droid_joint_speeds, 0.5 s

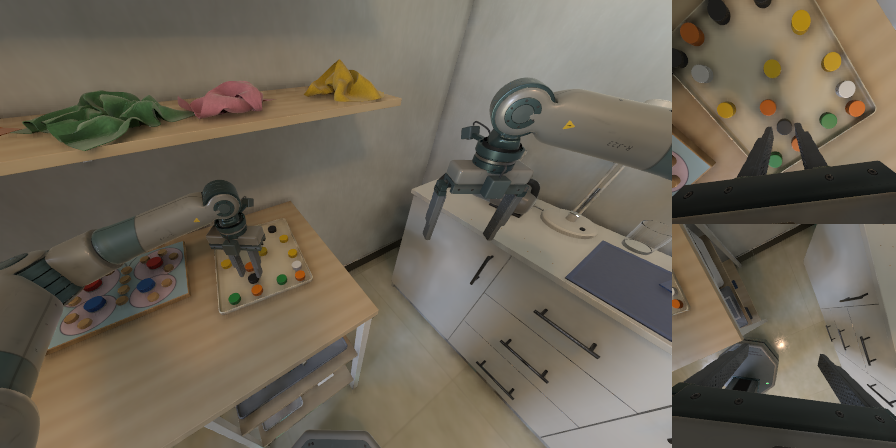R joints 106 53 -88 117 -75 98 -114, 515 -271 240, 0 0 -100, 0 -100 0, 128. L joints 66 48 -67 113 -103 101 -121, 551 260 44, 0 0 -100, -4 -100 0, 40. Torso joints 631. Base. Camera 140 1 585, 76 1 -65, 1 -100 0

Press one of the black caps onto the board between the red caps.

[0.00, 0.00, 0.00, 0.00, 0.00, 0.00, 0.00, 0.00, -0.03, 0.00, -0.01, -0.01, -0.03, -0.03, -0.01, 0.69, 0.000, 0.000, 0.000, 0.000]
